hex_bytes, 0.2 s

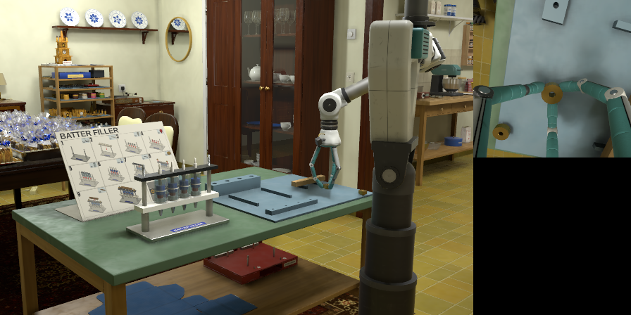R 325 458 1853, 0 100 0, -42 0 91, 23, tips 0 -18 199, 15 9 200, -16 9 199. Base. Camera 507, 0 19 98, 100 0 0

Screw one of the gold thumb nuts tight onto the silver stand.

8787EC6648037FF7F2F31800800800800800800800800800800800800
